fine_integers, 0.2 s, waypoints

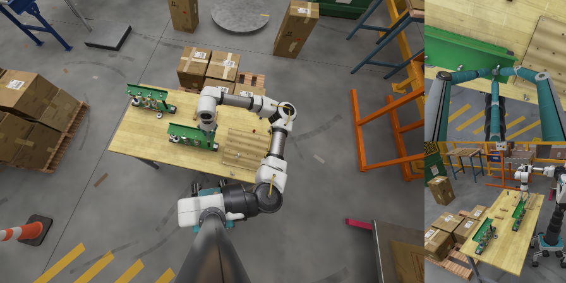R 403 -35 207, 0 0 -100, -57 -82 0, 21, tips 0 -17 199, 15 8 199, -14 8 199. Base. Camera 44 -13 1047, 36 -4 -93, -13 -99 0
40293,-3523,20674,-29982,9317,-33,2114,0,-1737,19947,1484,821,19939,-1438,827,19941,0,0,0

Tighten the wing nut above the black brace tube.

40263,-3515,19610,-30688,6634,14,2172,0,-1771,19991,1519,831,19949,-1473,836,19951,-15,13,0
